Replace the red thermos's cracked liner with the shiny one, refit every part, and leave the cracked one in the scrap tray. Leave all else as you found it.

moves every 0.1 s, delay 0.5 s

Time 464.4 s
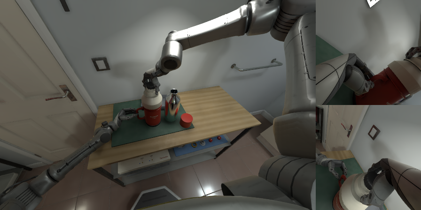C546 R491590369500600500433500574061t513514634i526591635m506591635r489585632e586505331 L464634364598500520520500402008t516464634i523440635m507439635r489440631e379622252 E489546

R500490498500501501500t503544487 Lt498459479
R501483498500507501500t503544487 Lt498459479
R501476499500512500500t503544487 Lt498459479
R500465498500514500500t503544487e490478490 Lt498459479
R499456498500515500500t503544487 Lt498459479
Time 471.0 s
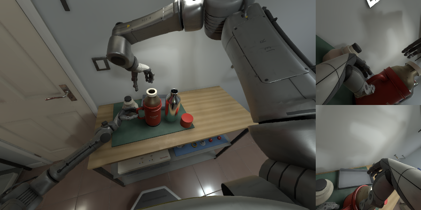C546 R480586375499600501560499580083t510501634i525601635m506601636r489601632e544504337 L464633364598500520520500402030t515472634i525427635m507426635r489426631e379623252 E489546

hold
hold
hold
R501500498 L502498498
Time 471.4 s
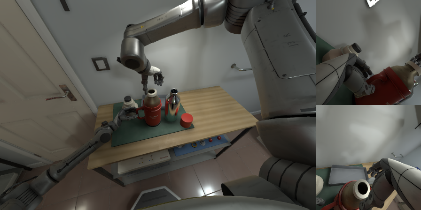C546 R491586369499600501560500580083t510501634i525601635m506601636r489601632e554501336 L464633364598500520520500402030t515472634i525427635m507426635r489426631e379623252 E489546

L502498498
hold
hold
R502503500499500500500t501504500i500496500m500497500r500498499
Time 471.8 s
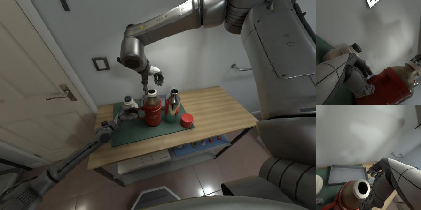C546 R491586369500600500560500580083t510501634i525601635m506601636r489601632e554501336 L464633364598500520520500402030t515472634i525427635m507426635r489426631e379623251 E489546

R501507500t501506500i500495500m500495500r500497499
R501511499t501506500i500495500r500496500
R501512499t501506500i500494500m500495499r500495500
R501510499t501506500i500495500m500495499r500494500
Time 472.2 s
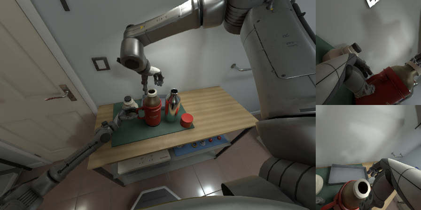C546 R491586369500600500560500580083t510501634i525601635m506601636r489601632e554501336 L464633364598500520520500402030t515472634i525427635m507426635r489426631e380624251 E489546

R501506499i500495500m500495500
R502503499t501505500i500495500m500495500r500495500
Rt501505500i500495500m500495500r500495500
Ri500495500m500495500r500495500
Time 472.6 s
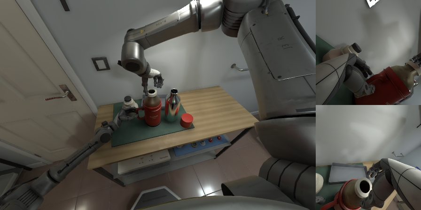C546 R491591369500600499560501580072t512507634i525595635m506596635r489597631e553504337 L464633364598500520520500402030t515472634i525427635m507426635r489426631e380624251 E489546

Rt501504500i500495500m500495500r500495500
Rt500499500i500495500m500496500r500495500
Ri500501500m500495500r500495500
Rt500504500i500499500m500501500r500495500
